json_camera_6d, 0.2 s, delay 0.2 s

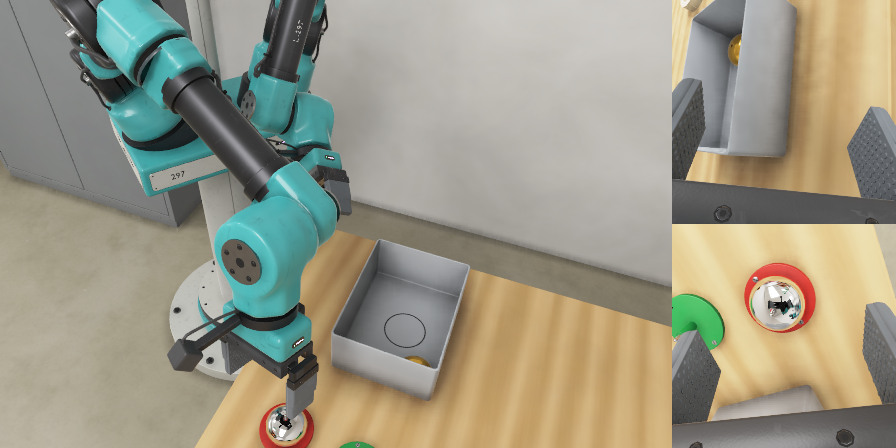R -82 187 645, -5 87 49, -77 -34 54, 94. L -24 -7 853, 15 92 -36, -57 38 73, 94. Camera 684, 1 -73 -69
{"right": {"position": [-0.082, 0.187, 0.645], "rotation": [-0.634, 0.350, -0.690, -0.772, -0.339, 0.537], "gripper": 0.094}, "left": {"position": [-0.024, -0.007, 0.853], "rotation": [-0.808, -0.094, -0.581, -0.569, 0.380, 0.729], "gripper": 0.094}}

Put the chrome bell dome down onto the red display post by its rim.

{"right": {"position": [-0.096, 0.131, 0.631], "rotation": [-0.656, 0.275, -0.703, -0.754, -0.186, 0.630], "gripper": 0.094}, "left": {"position": [-0.024, -0.007, 0.853], "rotation": [-0.808, -0.094, -0.582, -0.569, 0.380, 0.729], "gripper": 0.094}}
